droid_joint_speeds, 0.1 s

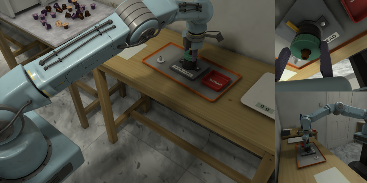R joints 20 71 26 46 -50 80 -167, 747 -130 81, -1 0 -100, -57 -82 1, 63. Torso joints 481. Base. Camera -9 -534 698, 53 50 -68, 65 -76 -6

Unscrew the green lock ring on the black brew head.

[0.07, -0.06, 0.03, 0.15, 0.10, -0.16, 0.30, 0.13, 0.000, 0.000, 0.000, 0.00]
